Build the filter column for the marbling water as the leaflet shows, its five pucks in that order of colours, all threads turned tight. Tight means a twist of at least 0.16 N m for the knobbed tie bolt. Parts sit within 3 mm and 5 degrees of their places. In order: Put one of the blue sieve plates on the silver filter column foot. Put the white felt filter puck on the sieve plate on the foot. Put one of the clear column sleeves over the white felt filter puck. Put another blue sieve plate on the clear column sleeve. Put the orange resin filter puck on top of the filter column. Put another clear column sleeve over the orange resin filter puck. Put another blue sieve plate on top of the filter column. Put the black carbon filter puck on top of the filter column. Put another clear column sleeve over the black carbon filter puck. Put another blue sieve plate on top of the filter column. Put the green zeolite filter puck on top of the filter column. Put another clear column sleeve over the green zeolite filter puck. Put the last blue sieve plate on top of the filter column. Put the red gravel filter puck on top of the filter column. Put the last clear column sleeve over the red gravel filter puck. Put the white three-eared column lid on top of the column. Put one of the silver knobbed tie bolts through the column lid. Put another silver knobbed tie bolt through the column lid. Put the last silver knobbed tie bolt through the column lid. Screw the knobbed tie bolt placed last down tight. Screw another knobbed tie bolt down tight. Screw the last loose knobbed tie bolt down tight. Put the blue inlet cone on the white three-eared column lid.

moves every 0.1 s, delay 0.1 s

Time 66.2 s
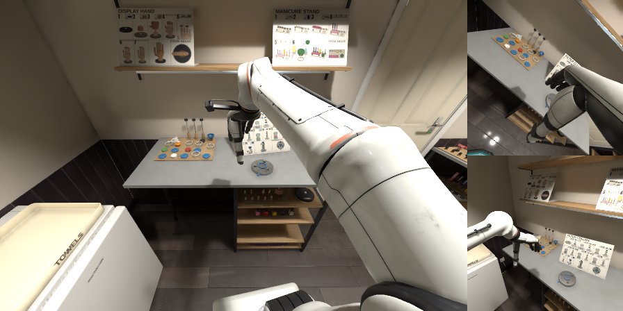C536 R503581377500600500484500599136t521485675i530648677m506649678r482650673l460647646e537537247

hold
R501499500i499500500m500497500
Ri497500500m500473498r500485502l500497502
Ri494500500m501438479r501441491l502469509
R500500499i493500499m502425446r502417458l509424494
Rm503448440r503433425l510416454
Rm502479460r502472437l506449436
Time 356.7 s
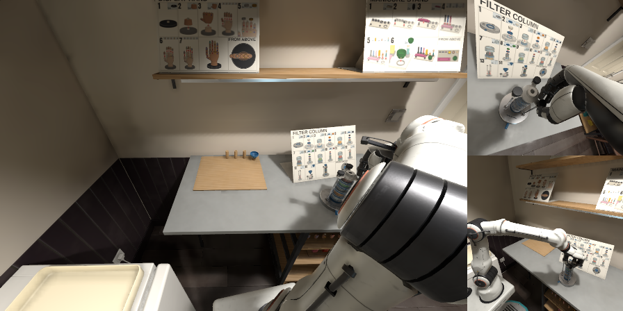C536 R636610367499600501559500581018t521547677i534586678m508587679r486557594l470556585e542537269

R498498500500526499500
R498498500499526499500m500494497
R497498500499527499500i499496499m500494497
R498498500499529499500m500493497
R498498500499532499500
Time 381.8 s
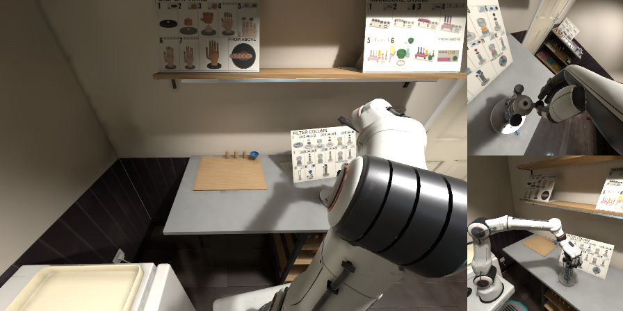C536 R636608367500600499593501536015t522548677i534585678m509585678r486557594l470556585e542537272

R500498498502470499500
R500498498502472500500
R501498498502474500500
R501498499502474500500
R501498499502478500500
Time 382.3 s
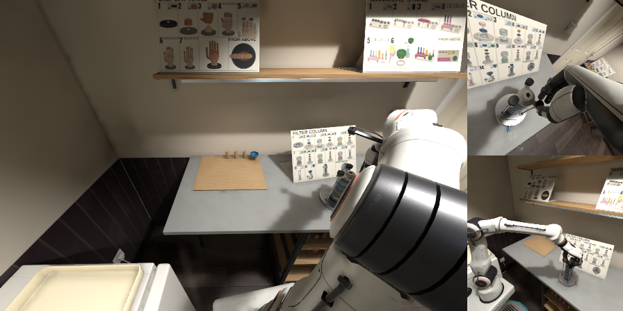C536 R636607367501600500563499577015t522548677i534585678m509585678r486557594l470556585e541537269

R501499499501488500500
R500499499501496500500
hold
hold
R499500500500500501500
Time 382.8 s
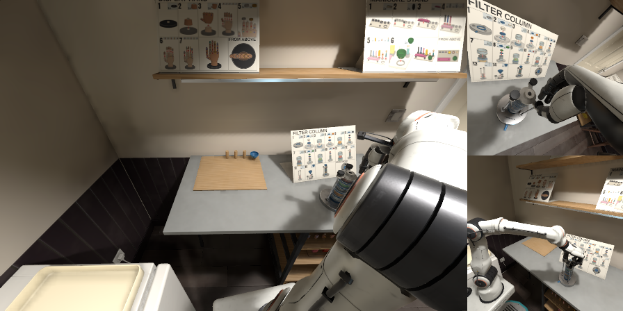C536 R636607367501600501558499582015t522548677i534585678m509585678r486557594l470556585e542537269

hold
hold
hold
R499505499
R499511499500502500500
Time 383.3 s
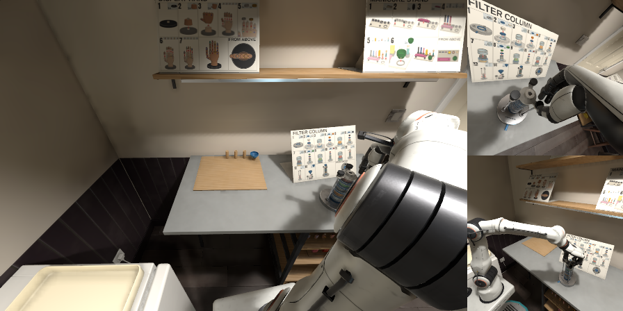C536 R636609367500600501558499581015t522548677i534584678m509584677r486557594l470556585e543537269

R499509499500511500500
R499506499500520500500
R498506500499524500500m500503503
R498506500499526500500
R498506500499528501500
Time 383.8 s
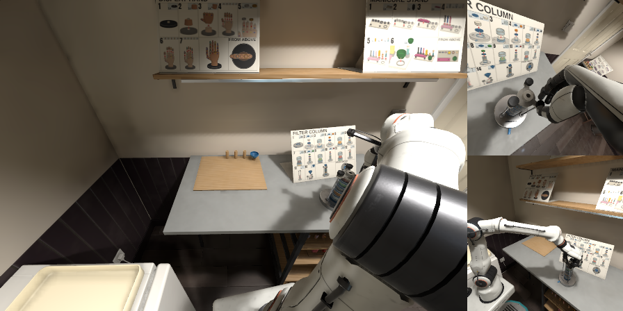C536 R636609367501600502585498553014t522548677i534584678m509583676r486557594l470556585e540536269

R498506500499529501500m500504504
R498506501499533501500m500504504
R498506501499537501500m501505504
R499507501498540501500
R500507501498540501500m501505503
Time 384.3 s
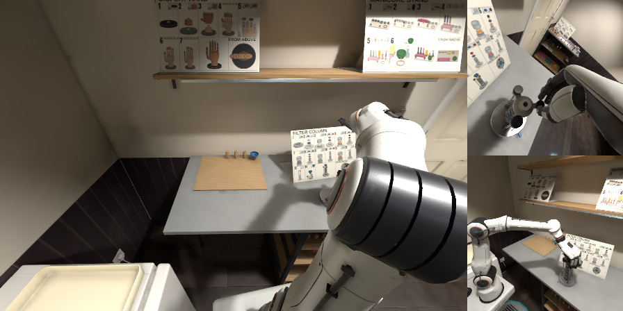C536 R636609368502600502600498496014t522548677i534584678m509583677r486557594l470556585e544538277

R500507501498541501500
R500507501499542501500m500506504
R500507501499540502500
R499507500499539502500m499507504
R499507500499536502500m499506502
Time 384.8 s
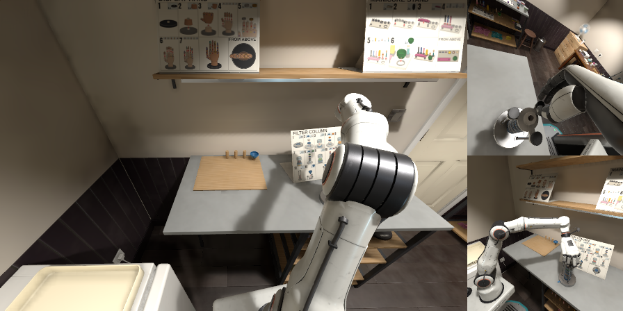C536 R636610368502600500570499429018t522548677i534585678m509589681r486557594l470556585e555547298

R500501500499533502500m500498498
R500501500499528502500t500500499m500496497
R500502500499518501500i499500500m500496498
R500502499499507501500
R499501499500502501500m500497499
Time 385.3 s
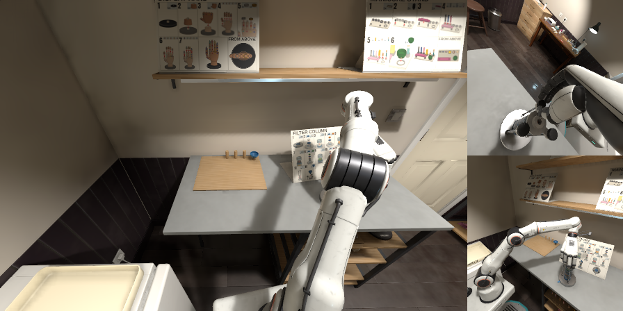C536 R636610368501600499536499407018t521547676i533585678m509587679r486557594l470556585e564558311

Rt500501500i500500499
hold
Rm500497499
R498498500t500497500i500505500m500502499
R498493500t500493500i500509500m500506499
R499488499500497500500t500492500m500507499
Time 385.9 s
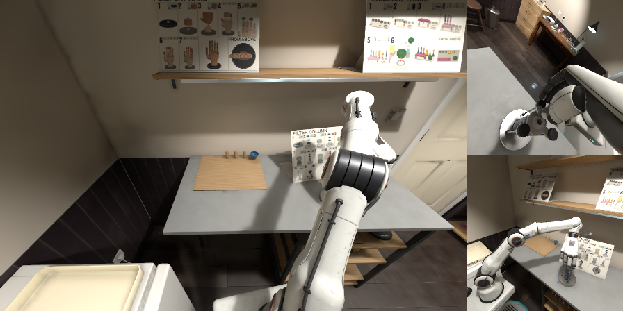C536 R636610368500600499535499406021t521546676i533588678m509587678r486557594l470556585e565558311

R499490498499487499500t500496500i500503500m500504500
R498495499498478499500
R498498499498473498500i500499500
R498498499499469498500
R497498499501466499500
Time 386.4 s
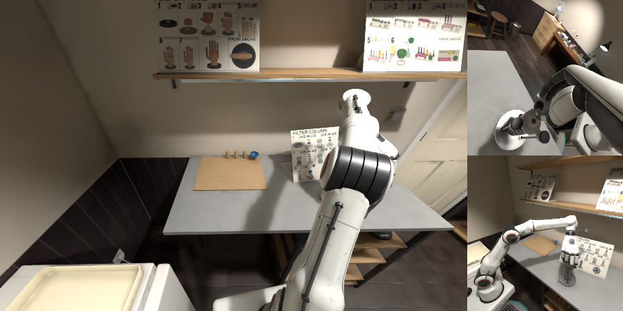C536 R636607368502600496565496424032t521540676i533593678m509593677r486557594l470556585e556549301

R497498498501463500500
R498498497501460500500
R499498497502459499500
R498498497502460499500
R498498498502460499500
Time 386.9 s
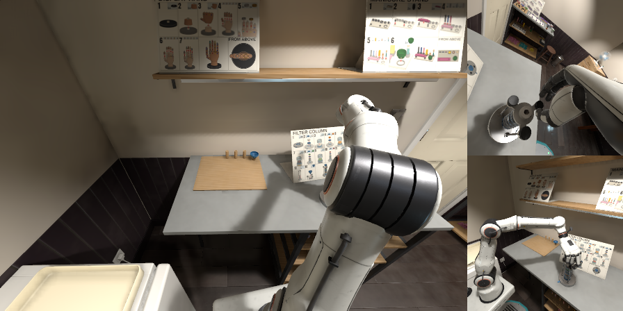C536 R636607368503600498599497486032t521540676i534593678m509593677r486557594l470556585e545538279

R499498498502460500500
R500498497502464500500
R500498497503470500500
R500499498503473499500
R501503498502483499500
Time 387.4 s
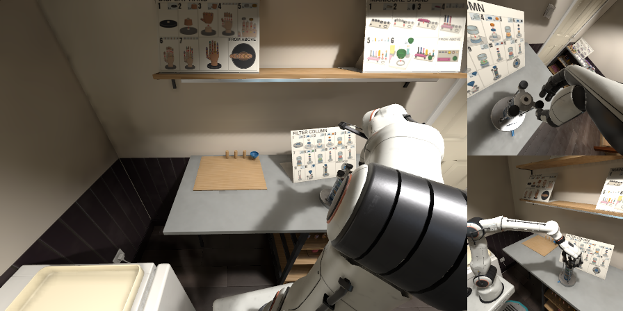C536 R635607367503600501586497550032t521540676i534593678m509593677r486557594l470556585e539536268

R501507499
R500510500501499500500
R499508500
R500505499
R500503499
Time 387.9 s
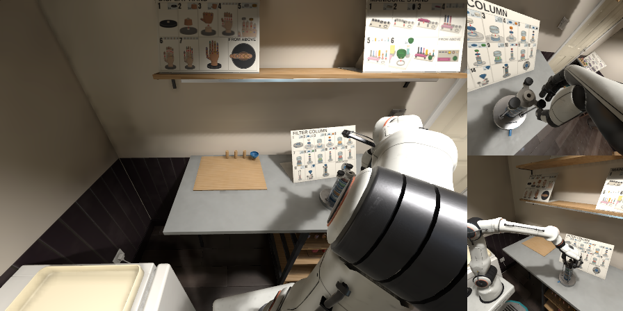C536 R636611367503600502580496559032t521540676i534593678m509593677r486557594l470556585e539536268

hold
hold
hold
Rt500504500i500497500m500497500
Rm500496500
Rt500504500i500497500m500496500
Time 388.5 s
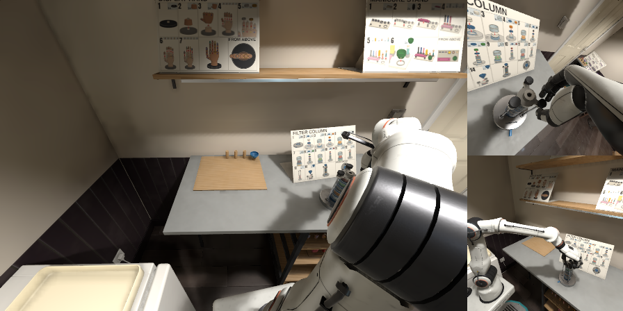C536 R636612367503600502581496559025t522543676i534590678m509589677r486557594l470556585e539536268

Rt500504500i500497500m500496500
Ri500497500m500496500
Rt500504500i500497500m500501500
Rt500501500i500496500
Ri500501500m500498499
Rt500507498i499498499m500495499r500501497l500500497
Rt501509498i499497499m500494499r500500496l500500496
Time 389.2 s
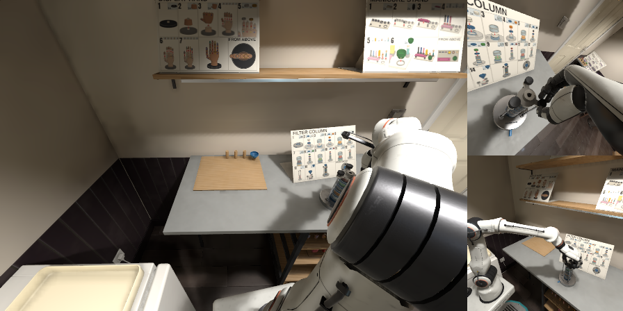C536 R636612367503600502581496559020t522546677i534588678m509588677r486557594l470556585e539536268

Rt501509498i499496499r500500496l501500496
R499500499500502500500t501509497r500500496l501501496
R499500499500506500500m500495498r500500496
R498500500500510500500i500496499r500501496l500501497
R498499500500513500500r499501496l500501497
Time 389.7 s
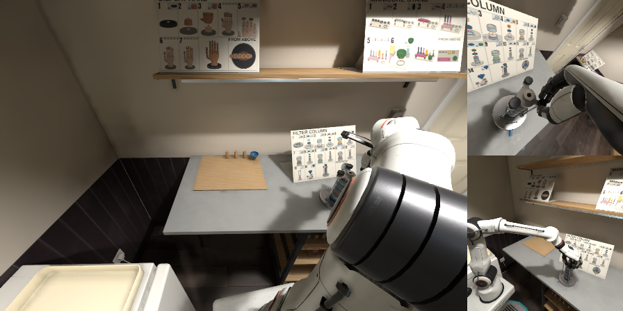C536 R636612367503600502584496554018t521548676i533587678m509587678r486557587l470557579e539536268

R499499500500515500500t502510497i499495498m499493497r499501496l500501497
R499499500500515500500t503512497i499494498m499492497r499501496l500501497
R499499500500515500500r500501497l500501497
R499499500499513500500r500502498l500501497
R499499500499509500500r500502498
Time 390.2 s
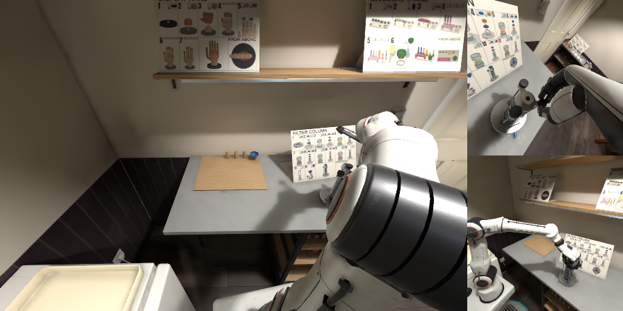C536 R636612367504600502596496528017t519549676i534586677m509587678r486559581l469559573e540537270

hold
Rt506512497r499502499
R500499499500501500500
hold
hold
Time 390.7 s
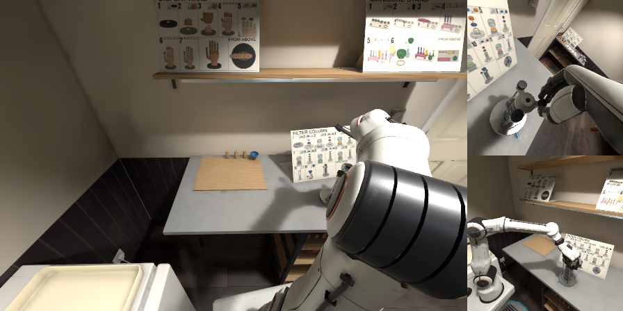C536 R636612367504600501597496524016t519549676i534586677m509587678r485561579l469559572e541537271

hold
hold
Rt507512497m500492497
R500499499
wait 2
R500499499500506500500
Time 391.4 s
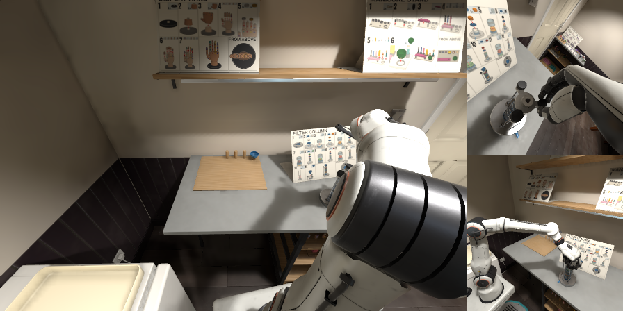C536 R636612367504600501597496524017t520549676i534586677m509587678r485561579l469559572e541537271

R500499500500512500500
R500499500500510500500
R500499500500506500500
hold
hold
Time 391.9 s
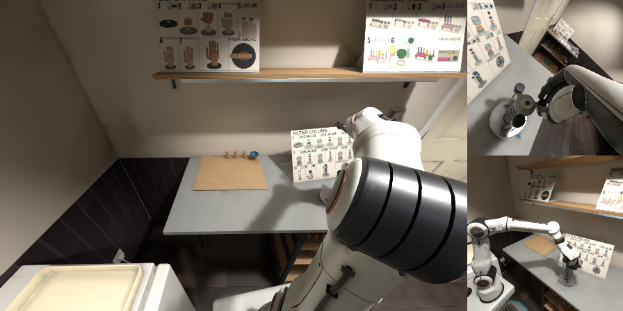C536 R636612368504600501599496511017t522548676i534586677m509587678r485561579l469559572e542537274

R500499499500506500500
R500499499500512500500
R499499499499510499500
R499499500499505500500
R500499500500502500500
